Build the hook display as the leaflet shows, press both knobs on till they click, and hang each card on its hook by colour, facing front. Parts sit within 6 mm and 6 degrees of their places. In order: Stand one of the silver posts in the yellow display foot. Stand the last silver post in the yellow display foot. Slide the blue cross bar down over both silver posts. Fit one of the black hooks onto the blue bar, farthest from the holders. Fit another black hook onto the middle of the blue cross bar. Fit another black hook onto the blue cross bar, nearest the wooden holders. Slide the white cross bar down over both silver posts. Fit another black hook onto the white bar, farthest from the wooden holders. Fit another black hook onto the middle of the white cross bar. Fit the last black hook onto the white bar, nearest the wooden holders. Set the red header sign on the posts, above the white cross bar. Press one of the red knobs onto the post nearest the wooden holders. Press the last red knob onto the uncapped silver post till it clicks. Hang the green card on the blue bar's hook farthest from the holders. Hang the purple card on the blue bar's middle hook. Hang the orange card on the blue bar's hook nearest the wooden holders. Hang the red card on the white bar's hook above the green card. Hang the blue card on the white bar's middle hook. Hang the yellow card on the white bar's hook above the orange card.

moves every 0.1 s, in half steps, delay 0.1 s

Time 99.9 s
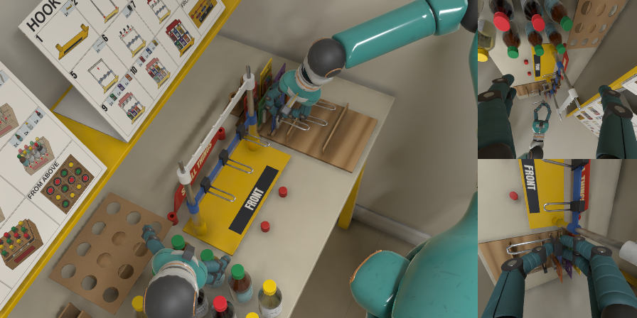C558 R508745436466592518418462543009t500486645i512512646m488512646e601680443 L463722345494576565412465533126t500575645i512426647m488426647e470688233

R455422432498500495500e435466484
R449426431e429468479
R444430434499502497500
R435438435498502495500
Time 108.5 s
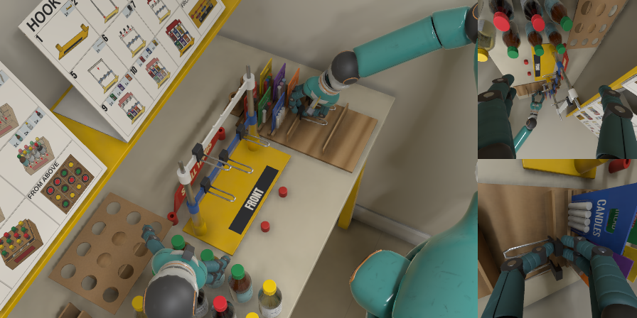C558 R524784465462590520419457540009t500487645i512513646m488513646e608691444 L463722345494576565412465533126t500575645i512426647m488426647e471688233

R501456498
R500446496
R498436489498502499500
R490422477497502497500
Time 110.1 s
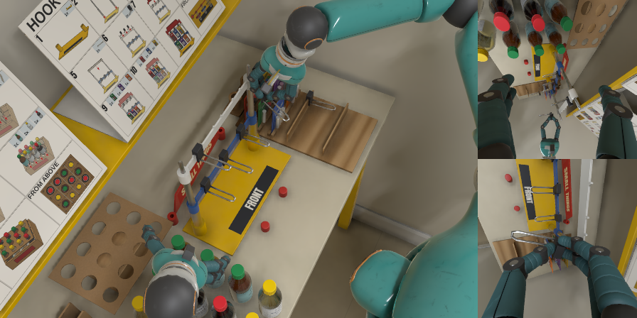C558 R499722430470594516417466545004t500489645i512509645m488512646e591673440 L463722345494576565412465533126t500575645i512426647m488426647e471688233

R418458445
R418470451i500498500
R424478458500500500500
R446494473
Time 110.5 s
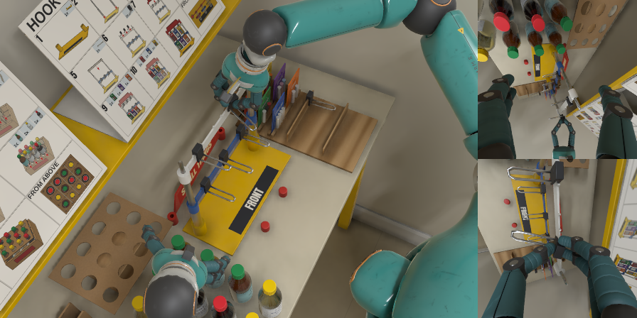C558 R482714419472595516417467545005t500489645i512510646m488512646e571668433 L463722345494576565412465533126t500575645i512426647m488426647e471688233

R467506485500500500500
R487510495
hold
R500500500
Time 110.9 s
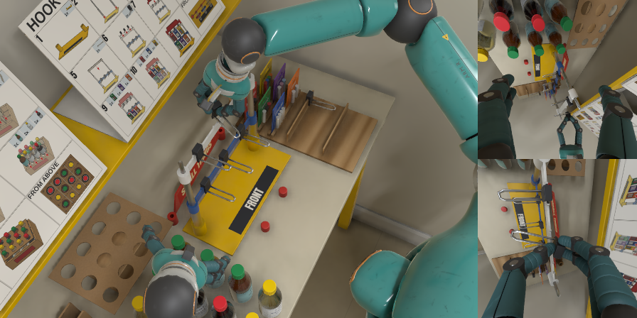C558 R475714416472595516417468545005t500489645i512510646m488512646e563669428 L463722345494576565412465533126t500575645i512426647m488426647e471688233

hold
hold
R500502500498492495500
R500504500497482490500
R498508499497476486500
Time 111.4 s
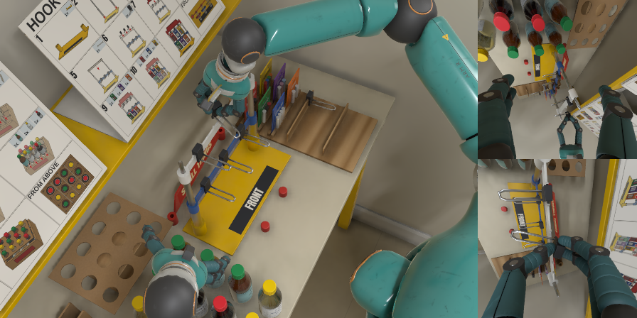C558 R476715416473595515415469543005t500489645i512510646m488512646e562669428 L463722345494576565412465533126t500575645i512426647m488426647e471688233

R498508499494472483500
R498508499494470483500e475504486
R497508501496470483500e476502484
R498506499497476486500
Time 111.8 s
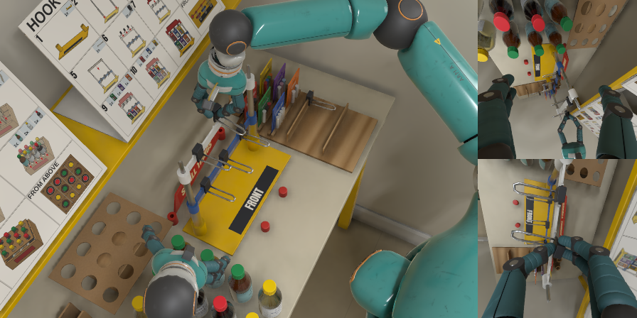C558 R475716416482598506405481526005t500489645i512510646m488512646e558671426 L463722345494576565412465533126t500575645i512426647m488426647e471688233

R500506500498482489500
R500504500498490493500
hold
hold
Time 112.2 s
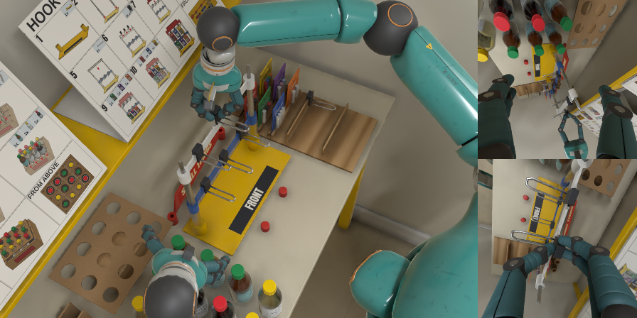C558 R475717416490599503401490513005t500489645i512510646m488512646e554672424 L463722345494576565412465533126t500575645i512426647m488426647e471688233

hold
hold
R500506500502500505500
R503514499503500508500
R504520500
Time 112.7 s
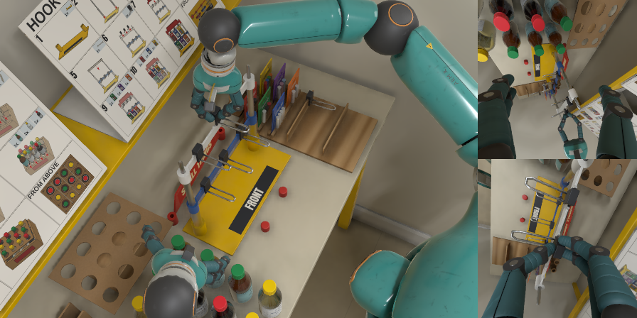C558 R475718416488599503402488513005t500489645i512510646m488512646e555672424 L463722345494576565412465533126t500575645i512426647m488426647e471688233

R502520501
hold
hold
R500500500
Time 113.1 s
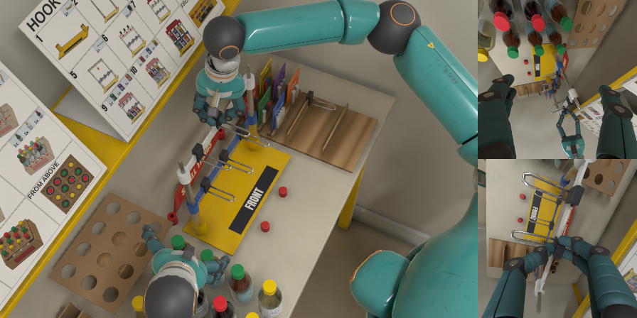C558 R476722416487599504402486513005t500489645i512510646m488512646e556673426 L463722345494576565412465533126t500575645i512426647m488426647e471688233

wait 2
Ri500504499
hold
Ri500504499
Ri500504499
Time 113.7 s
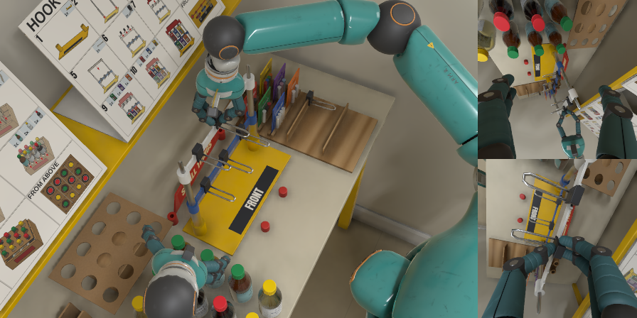C558 R476722416487599504402486513006t500489645i512512645m488512646e556673426 L463722345494576565412465533126t500575645i512426647m488426647e471688233

Ri500504499
Ri500504499
Ri500507501
hold
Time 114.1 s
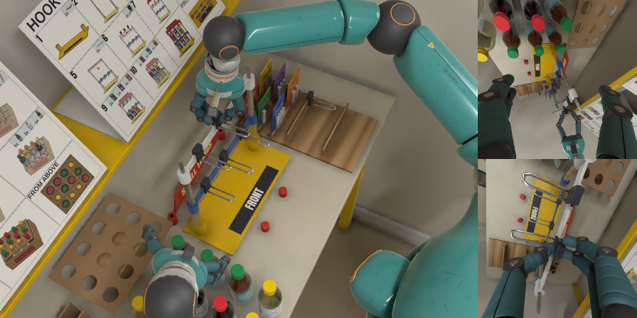C558 R476722416487599504402486513008t500489645i512516644m488512646e556673426 L463722345494576565412465533126t500575645i512426647m488426647e471688233

hold
hold
R500512500
R500522500
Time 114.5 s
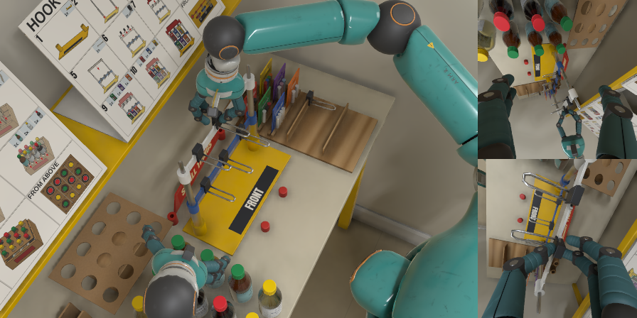C558 R476722416487599504402486513010t500489645i512522645m488512646e556673426 L463722345494576565412465533126t500575645i512426647m488426647e471688233

R500518500
hold
R500500500
hold
hold
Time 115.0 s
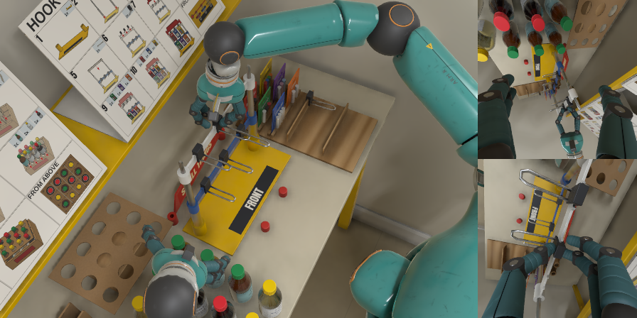C558 R476725416487599504402486513010t500489644i512522645m488512646e556675427 L463722345494576565412465533126t500575645i512426647m488426647e471688233

Rt500503499i500504501m500496499
Rt500499500i500501500m500499500
Rt500498500i500501500m500501500
Rm500502500
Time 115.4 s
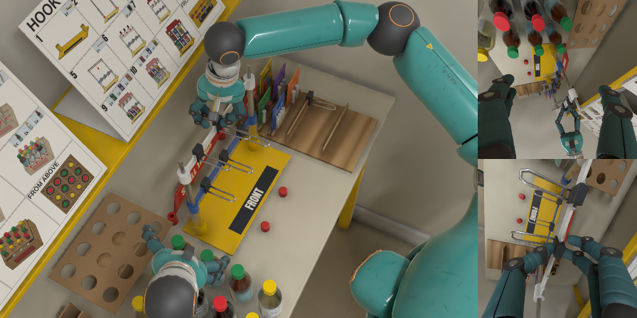C558 R476725416487599504402486513013t500488645i512524646m488513647e556675427 L463722345494576565412465533126t500575645i512426647m488426647e471688233

Ri500498500
Ri500495500
Ri500494500
Ri500493500
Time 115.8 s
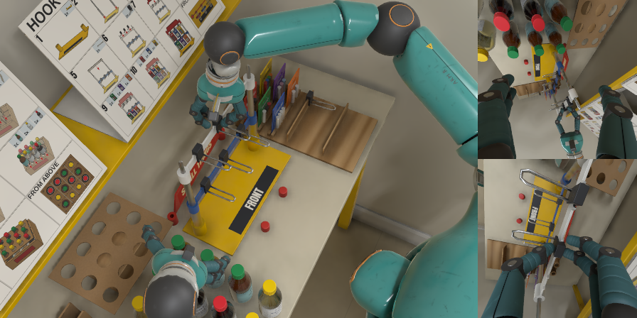C558 R476725416487599504402486513013t500487645i512521645m488515647e557675427 L463722345494576565412465533126t500575645i512426647m488426647e471688233

hold
hold
hold
R504478500t500499500i500500499m500501499
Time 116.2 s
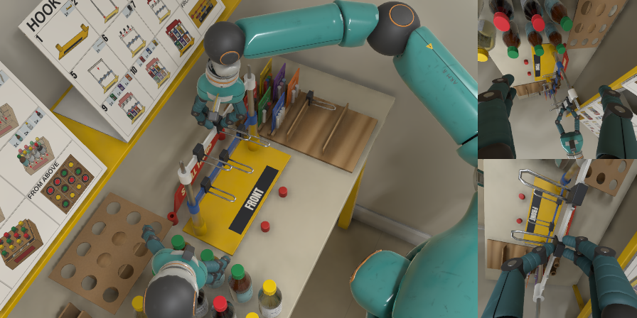C558 R476725416487599504402486513011t500487645i512516646m488515647e557675427 L463722345494576565412465533126t500575645i512426647m488426647e471688233

R511454500
R528446511500502504500t500497500i500501500m500503500
R546456524502506507500t500495501i500502501m500503501
R569470544503508508500t500495501i500503502m500503501e582480538
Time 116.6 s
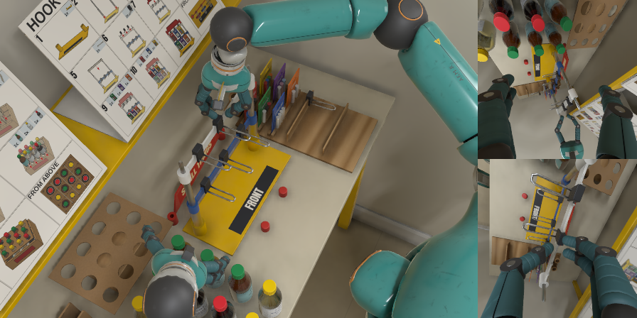C558 R480716417485599504402484514014t500485645i512516645m488516646e559672428 L463722345494576565412465533126t500575645i512426647m488426647e471688233

R586488556503510510500e601488543
R587516563501512509500t500498500
R582536566501512509500i500501500
R576558565502510507500t500499500
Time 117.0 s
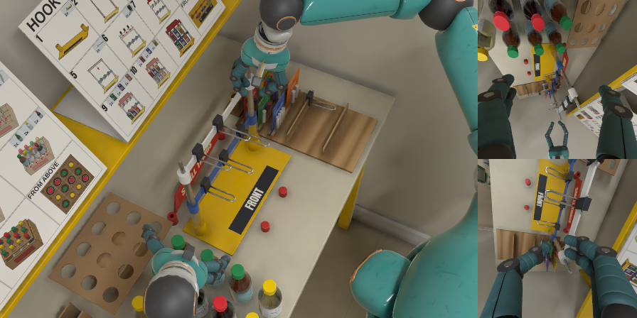C558 R497716429478597508405477521020t500481645i512518647m488518647e580670436 L463721345494576565412465533126t500575645i512426647m488426647e471687233

R567564564502510507500
R562572562502510507500
R557576563503510510500
R554580561503510510500
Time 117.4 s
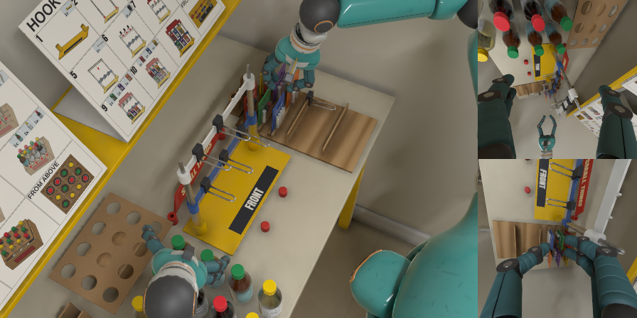C558 R511730443473596511408471528021t500480645i512519647m488518647e599676441 L463722345494576565412465533126t500575645i512426647m488426647e471688233

R549582562502508507500
R546584565502508507500
R541584567502510507500
R536584567503510508500e526512499
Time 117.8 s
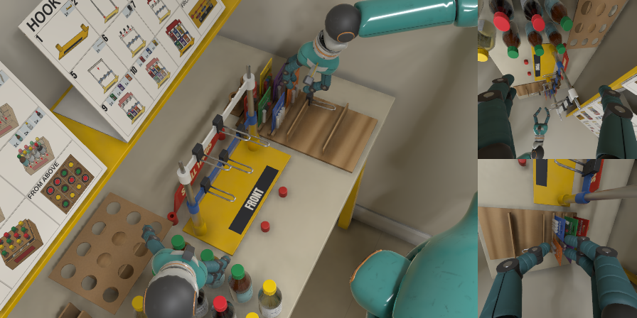C558 R521748456468594514412465533021t500480645i512519647m488518647e612680442 L463722345494576565412465533126t500575645i512426647m488426647e471688233

R534582569503510510500e517514500
R529582571503510510500e507518503
R525578569503510508500
R516568553502508505500
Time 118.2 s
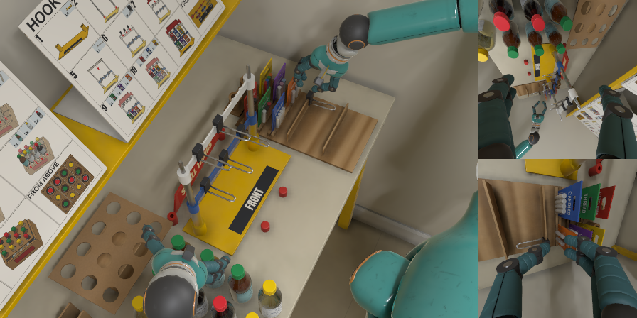C558 R528766471464591518417460539021t500480645i512519647m488518647e616684442 L463722345494576565412465533126t500575645i512426647m488426647e470688233

R510550536500506504500
R504526519
hold
R500500500502500501500
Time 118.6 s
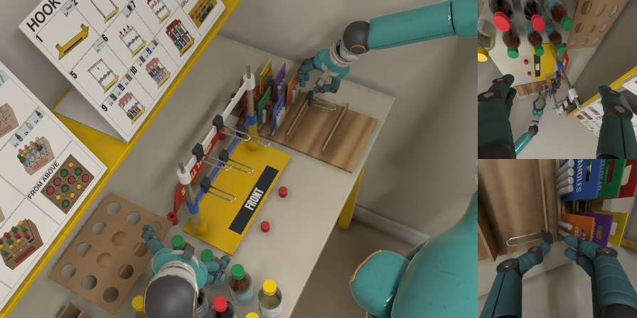C558 R530774478462591519420457541021t500480645i512519647m488518647e615688443 L463722345494576565412465533126t500575645i512426647m488426647e470688233

hold
R500502500
hold
hold
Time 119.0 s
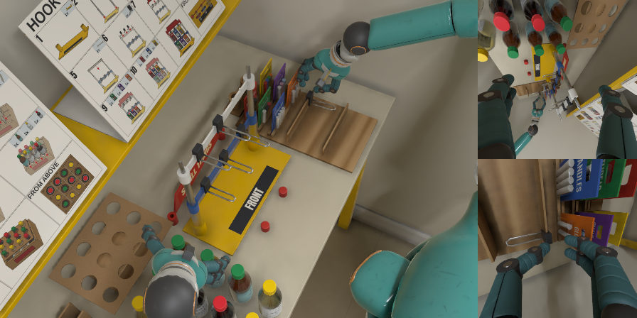C558 R530775478462590520420457541021t500480645i512519647m488518647e615688443 L463722345494576565412465533126t500575645i512426647m488426647e470688233

hold
R501524498498498499500
R501546496
R501552496
R498540499
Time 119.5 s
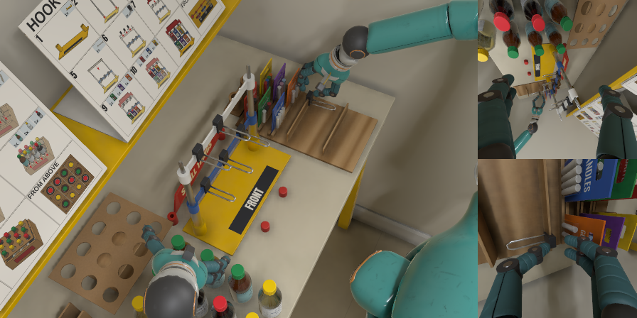C558 R530779477462591519419458541021t500480645i512519647m488518647e613690444 L463722345494576565412465533126t500575645i512426647m488426647e470688233

R498522499
hold
hold
hold
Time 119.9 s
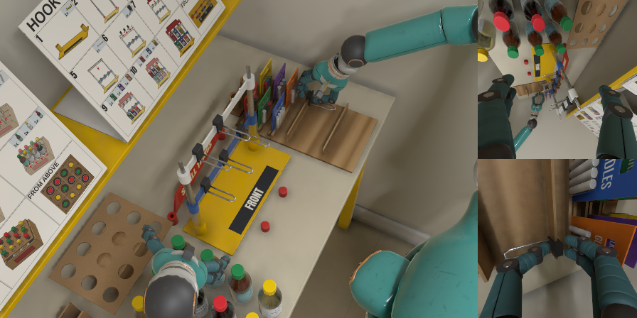C558 R530785477462591519419458541021t500480645i512519647m488518647e612692444 L463722345494576565412465533126t500575645i512426647m488426647e470688233

R500502500t500505500i500495500m500495500
R500504500
Rt500505500i500495500m500495500
Rt500505500i500495500m500495500
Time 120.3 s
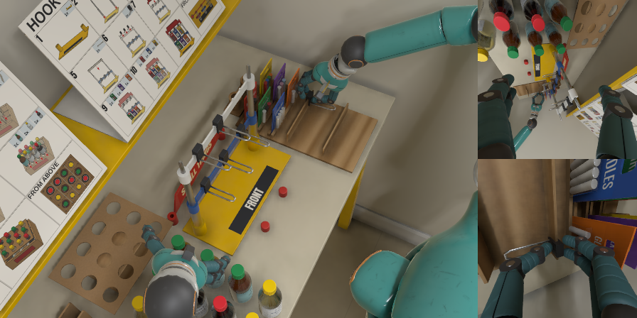C558 R530785477462591519419458541014t500484645i512515647m488515647e612692444 L463722345494576565412465533126t500575645i512426647m488426647e470688233

Rt500501500i500498500m500499500
R502498501t500504498i500496498m500496498
R502492501t500509496i500493497m500492497
R500482500t500513494i500490495m500489495
R500468500i500490496
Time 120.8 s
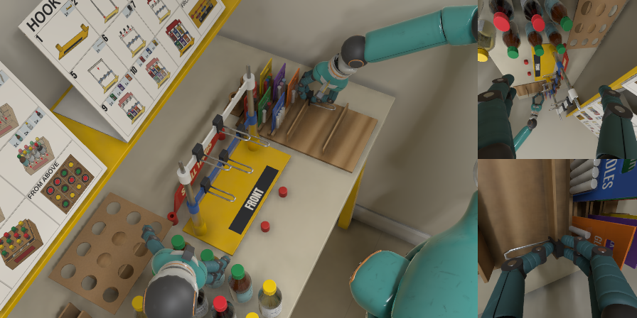C558 R530785477462591519419458541010t500486645i512514647m488514647e612692444 L463722345494576565412465533126t500575645i512426647m488426647e470688233

R501454498m500489496
R500446496501500498500
R498438489499500497500m500491497
R495426474i500497499m500490496
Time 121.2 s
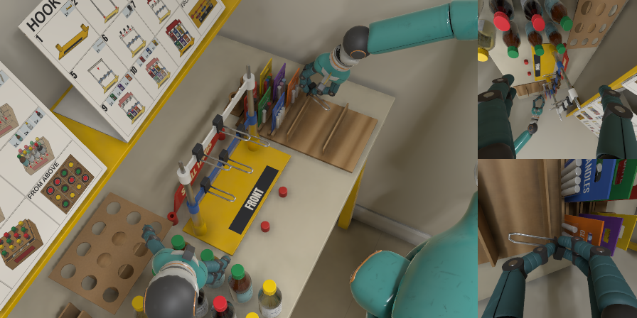C558 R530776477462591519419458541004t500489644i512508644m488512646e615688443 L463722345494576565412465533126t500575645i512426647m488426647e470688233

R487414461499500497500
R481412448497502497500
R478416440497502497500
R474420434498500495500e491476496
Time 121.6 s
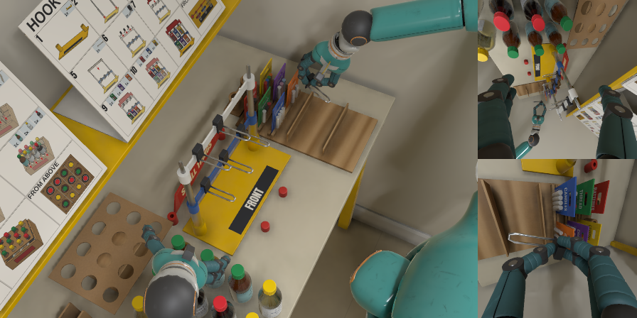C558 R528759469464591519419460542004t500489644i512508644m488512646e618683442 L463722345494576565412465533126t500575645i512426647m488426647e470688233

R471424431e482474497
R466428427497500497500e472482500
R462434426498502495500e463486503
R455434427
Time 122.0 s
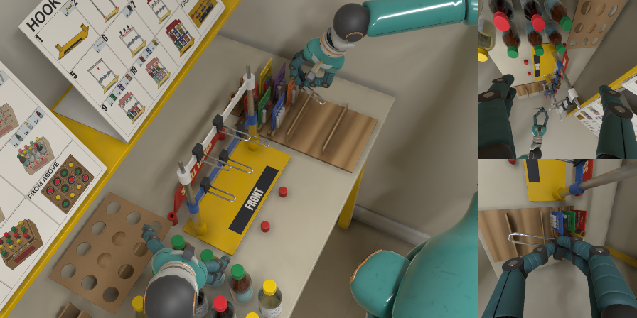C558 R522742454467593518418462543004t500489644i512508644m488512646e615678441 L463722345494576565412465533126t500575645i512426647m488426647e470688233

R449434431499500497500
R443438437497500497500
R433438446497502497500
R422438457497500497500
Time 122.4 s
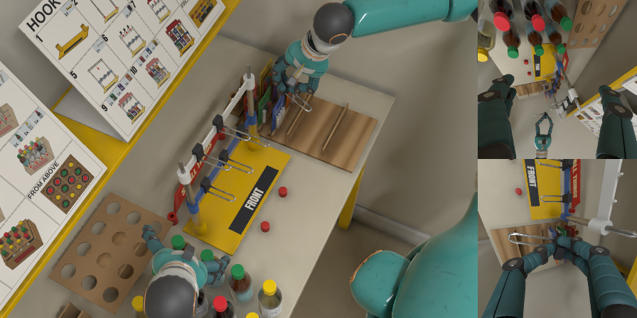C558 R511728440469594517417465544004t500489644i512508644m488512646e603675441 L463722345494576565412465533126t500575645i512426647m488426647e470688233

R416444472497500497500
R415452487499500497500
R422464496499500497500
R445484503e446490479
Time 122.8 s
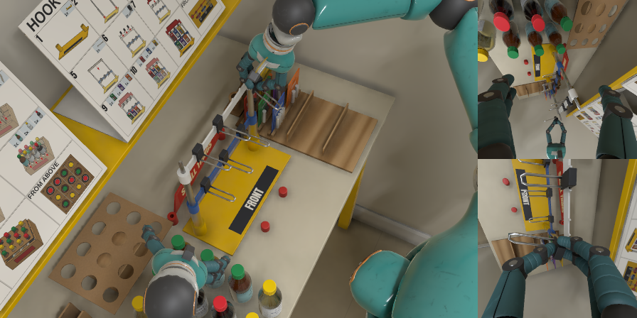C558 R494716433472595516417468545004t500489644i512508644m488512646e583672438 L463722345494576565412465533126t500575645i512426647m488426647e470688233

R466502504
R486504503
hold
hold
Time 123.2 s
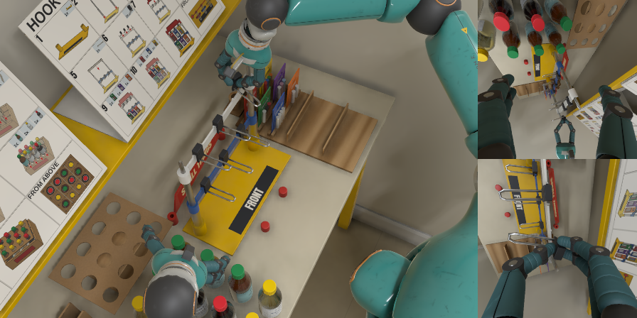C558 R485714434472595515416469545004t500489644i512508644m488512646e574671435 L463722345494576565412465533126t500575645i512426647m488426647e471687233

hold
R500500500
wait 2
R500502500500492496500
R500506500500484494500
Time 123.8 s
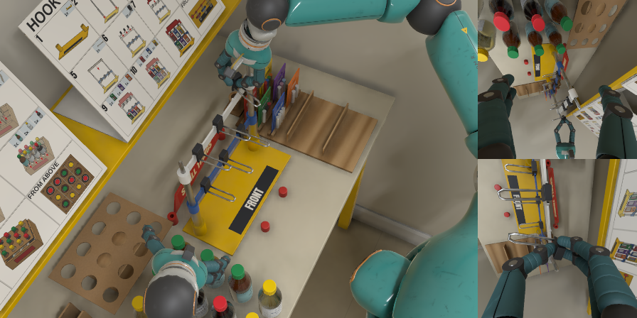C558 R485715434472595515416468544004t500489644i512508644m488512646e575671435 L463722345494576565412465533126t500575645i512426647m488426647e471688233

R498508499499476491500
R500510500497472490500
R501510498497470490500
R501510498499470491500
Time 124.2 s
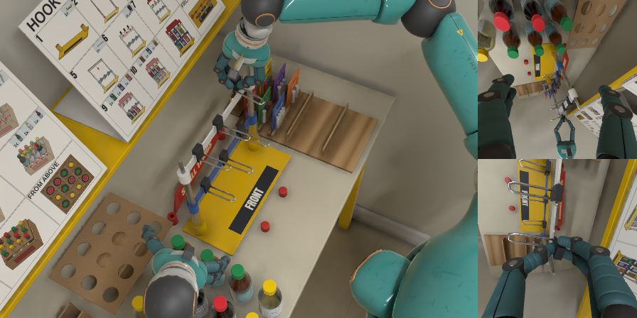C558 R485716434476597509408475529004t500489644i512508644m488512646e573672435 L463722345494576565412465533126t500575645i512426647m488426647e471687233

R499508497499474491500
R498506499500482494500
R500504500500490496500
hold
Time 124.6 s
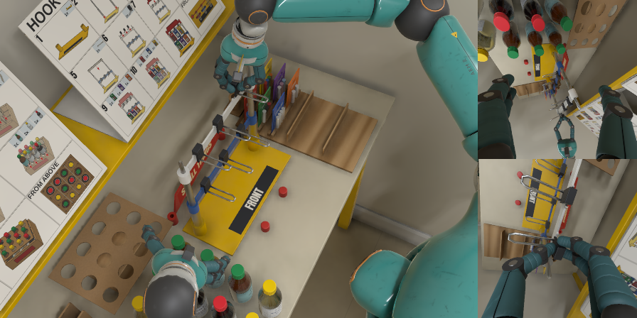C558 R485718433481598505403480513004t500489644i512508644m488512646e570674434 L463722345494576565412465533126t500575645i512426647m488426647e471687233

Rt500509497i500496499m500489496
hold
hold
hold
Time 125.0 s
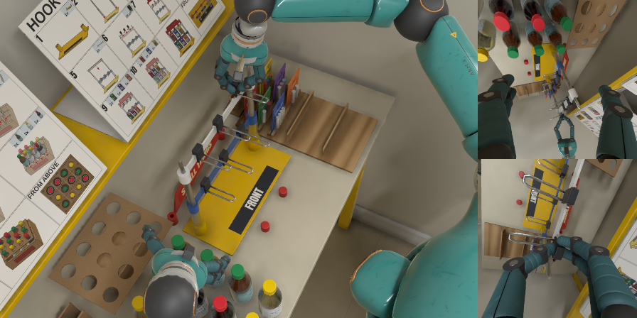C558 R485718433481598505403481512003t500489645i512508645m488512646e570674434 L463722345494576565412465533126t500575645i512426647m488426647e471687233

R499506497503500503500
R500514496507500505500t500510496i500495498
R501520498
R500522500
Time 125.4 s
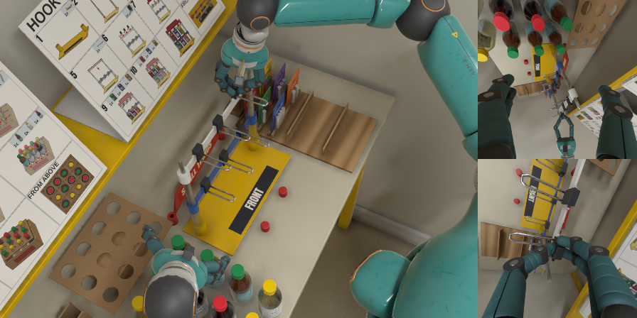C558 R485719433480598507403479511003t500489645i512508645m488512646e571674435 L463722345494576565412465533126t500575645i512426647m488426647e471688233

hold
R500504500
hold
hold
Ri500504500m500488496
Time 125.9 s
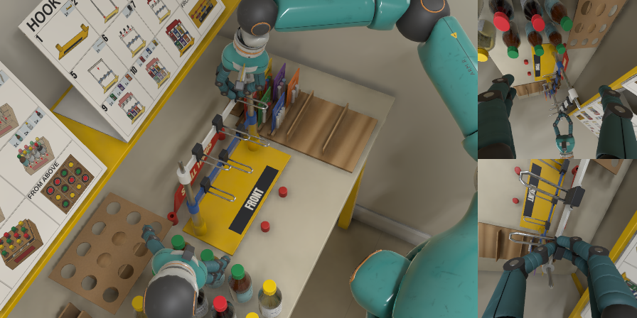C558 R485722433479598508403478511003t500489645i512507645m488512646e571676435 L463722345494576565412465533126t500575645i512426647m488426647e471688233

hold
Ri500504499m500488495
Ri500504499
Ri500504499
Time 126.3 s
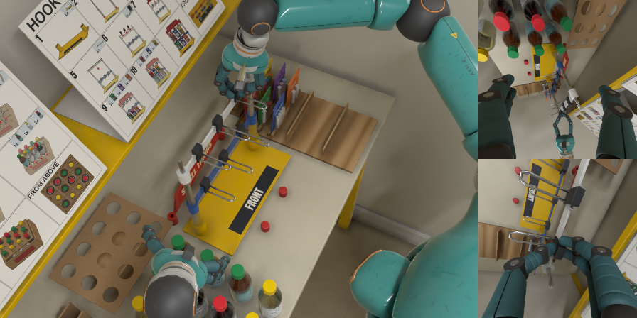C558 R485722433479598508403478511004t500490645i512511645m488512647e571676435 L463722345494576565412465533126t500575645i512426647m488426647e471688233

Ri500504499
Ri500505500
hold
hold
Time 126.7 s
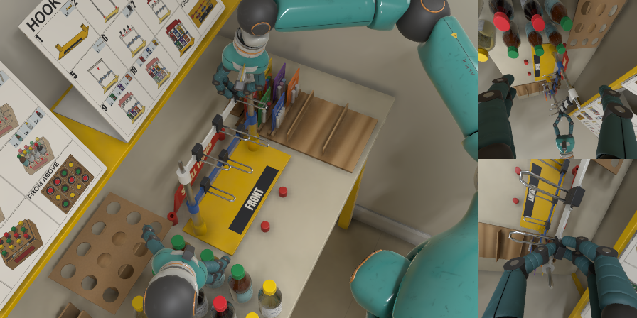C558 R485722433479598508403478511007t500490645i512516643m488512647e571676435 L463722345494576565412465533126t500575645i512426647m488426647e471688233

R500512500502502501500
R500522500
R499520502500500500500
hold
